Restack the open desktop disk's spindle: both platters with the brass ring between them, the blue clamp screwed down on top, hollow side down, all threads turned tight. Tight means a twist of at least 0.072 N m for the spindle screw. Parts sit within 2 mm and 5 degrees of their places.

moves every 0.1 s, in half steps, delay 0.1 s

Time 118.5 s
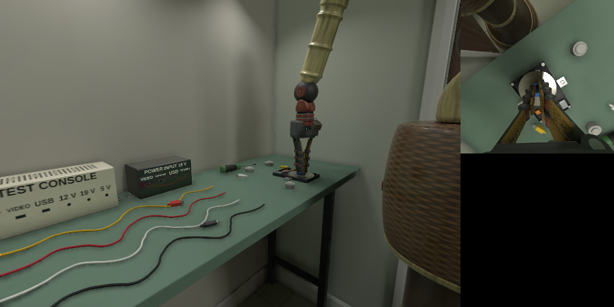C511 R568558456501600500400501496008e597393428

R497496503501612503500
R496496505501612503500
R498496506499612502500
R498496506499612502500
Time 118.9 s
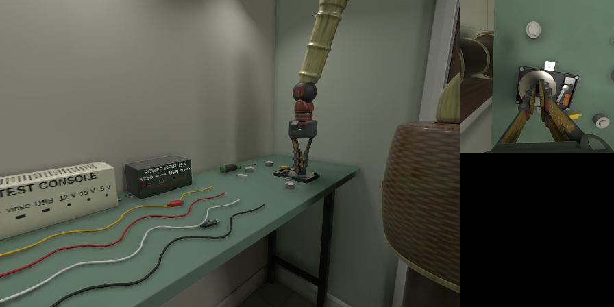C511 R566558457500600499429501571008e597393428

R500496506502612501500
R502496507502612501500
R502496507500612500500
R504496508500608500506
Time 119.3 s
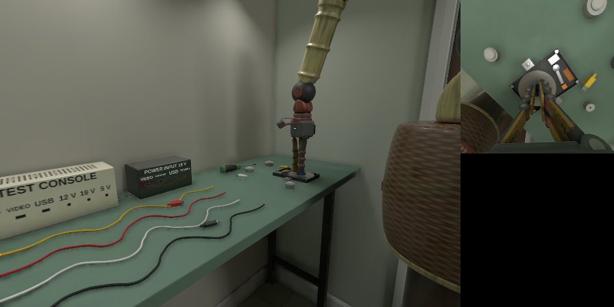C511 R566558458500600500505500600008e597393429

R504496506500590500500
R505496504502568501500
R503496503502538501500
hold
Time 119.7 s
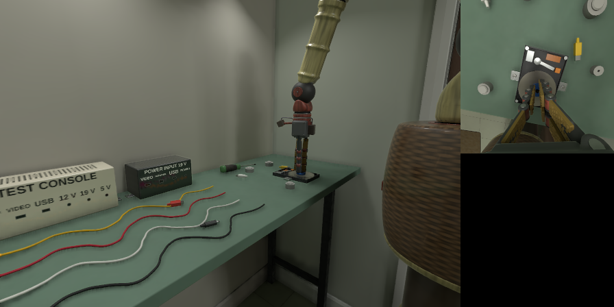C511 R566558459500600500553500585013e597393429

R503498499500502500500
hold
hold
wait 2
R503498499500474500500
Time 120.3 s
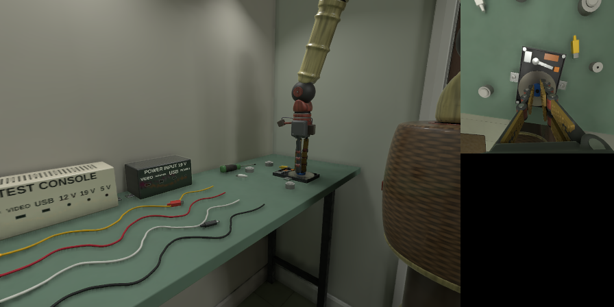C511 R566558459500600500554500584014e597393429

R501496498500446500500
R501496496500418500500
R502498494500400500500
R503498492500390500500
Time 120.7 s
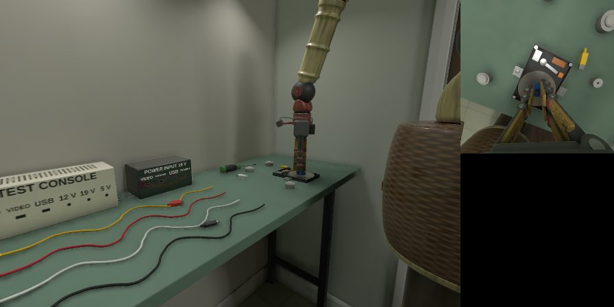C511 R566558459500600500511500599014e597393429

R505496493500388500500
R506496494502388501500
R506496496502388501500
R506498496500388500500
